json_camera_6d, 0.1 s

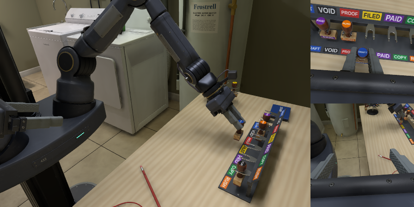R -255 24 484, 62 3 79, 76 23 -60, 110. L 279 66 698, 63 77 -3, -57 44 -69, 22. Camera 512, -6 -87 -49
{"right": {"position": [-0.255, 0.024, 0.484], "rotation": [0.198, -0.973, -0.123, 0.762, 0.231, -0.605], "gripper": 0.110}, "left": {"position": [0.279, 0.066, 0.698], "rotation": [0.521, -0.456, -0.721, -0.574, 0.438, -0.692], "gripper": 0.022}}

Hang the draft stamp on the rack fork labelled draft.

{"right": {"position": [-0.255, 0.024, 0.485], "rotation": [0.197, -0.973, -0.122, 0.762, 0.230, -0.605], "gripper": 0.110}, "left": {"position": [0.300, 0.051, 0.723], "rotation": [0.520, -0.458, -0.721, -0.574, 0.437, -0.692], "gripper": 0.000}}
